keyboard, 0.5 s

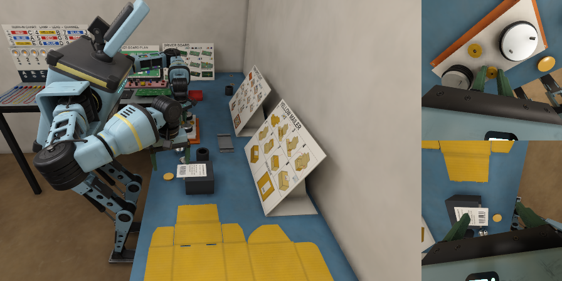R -132 532 665, -1 100 -1, -94 -1 -33, 102. L -149 642 1161, -1 100 0, -68 -1 -73, 24. Base. Camera 700, 0 55 84, 100 -1 0

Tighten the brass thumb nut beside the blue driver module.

L> e19 x24
